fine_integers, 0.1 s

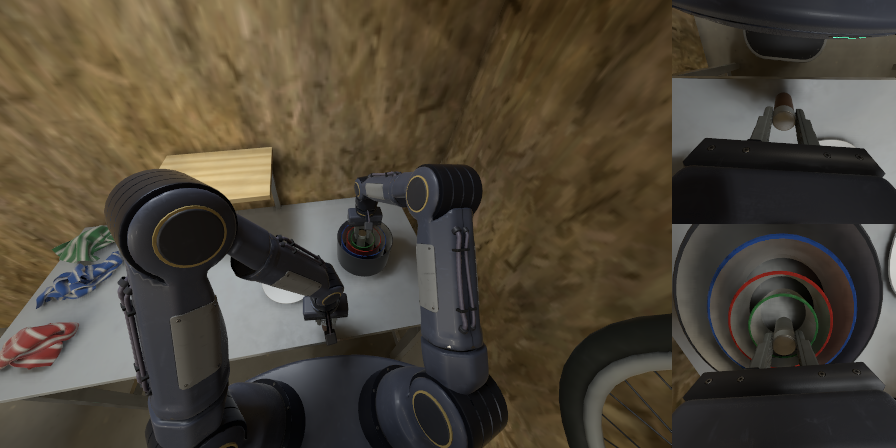R 567 -150 86, 0 0 -100, 0 100 0, 31. L 277 0 71, 0 1 -100, 0 100 1, 31. Base. Head -5 48. Camera 51 -7 733, 66 -6 -75, -9 -100 0
56707,-15037,8626,-63,-31375,-41,3127,27695,18,7105,17,31389,129,3126,0,0,0,-882,8386

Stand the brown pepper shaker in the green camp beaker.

56717,-15046,8639,-66,-31394,-34,4627,27705,9,7059,17,31382,127,53,-6,-3,-1,-879,8386
